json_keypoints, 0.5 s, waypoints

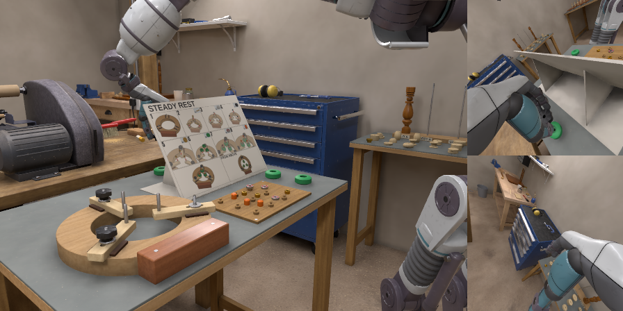R 599 54 572, 0 0 -100, 100 0 0, 119, tips 21 -14 152, 30 130 154, 6 130 155. L 318 853 153, 1 -1 -100, -46 89 -1, 30, tips 22 -32 153, 33 -82 155, 9 -83 155. Base. Camera -887 663 373, 97 -5 -24, -5 -100 0
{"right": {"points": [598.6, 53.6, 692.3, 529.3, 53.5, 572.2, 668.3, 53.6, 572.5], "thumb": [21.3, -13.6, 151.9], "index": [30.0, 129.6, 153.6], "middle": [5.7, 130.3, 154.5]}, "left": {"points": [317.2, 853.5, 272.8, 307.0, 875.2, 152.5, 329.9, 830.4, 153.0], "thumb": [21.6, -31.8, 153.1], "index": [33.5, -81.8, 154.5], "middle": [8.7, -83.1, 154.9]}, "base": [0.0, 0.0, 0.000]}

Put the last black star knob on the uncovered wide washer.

{"right": {"points": [598.6, 53.4, 693.0, 529.4, 53.3, 572.8, 668.4, 53.4, 573.2]}, "left": {"points": [158.4, 964.7, 264.6, 144.8, 975.2, 144.5, 174.7, 955.5, 144.7], "thumb": [23.6, -55.4, 146.2], "index": [31.9, -70.7, 151.5], "middle": [8.3, -71.0, 150.8]}}
